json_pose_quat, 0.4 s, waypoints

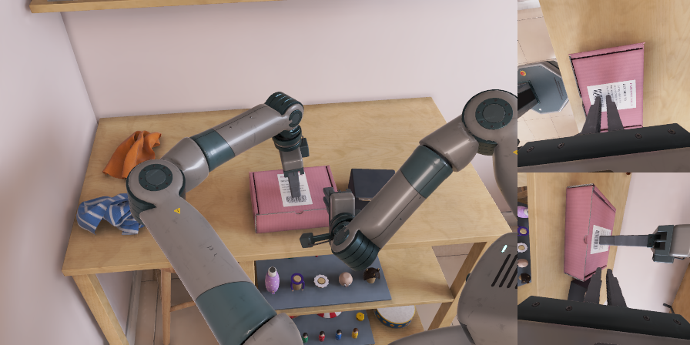R 588 93 934, 90 -4 -43, 43 0 90, 12. L 650 165 898, 0 -14 -99, 100 1 0, 12. Base. Camera -142 328 1768, 70 -6 -71, -10 -99 -1
{"right": {"position": [0.588, 0.093, 0.934], "rotation": [0.390, 0.603, 0.591, 0.367], "gripper": 0.012}, "left": {"position": [0.650, 0.165, 0.898], "rotation": [0.052, 0.703, 0.708, -0.050], "gripper": 0.012}, "base": [0.000, 0.000, 0.000]}

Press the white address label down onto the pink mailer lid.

{"left": {"position": [0.636, 0.165, 0.886], "rotation": [0.051, 0.703, 0.708, -0.051]}}
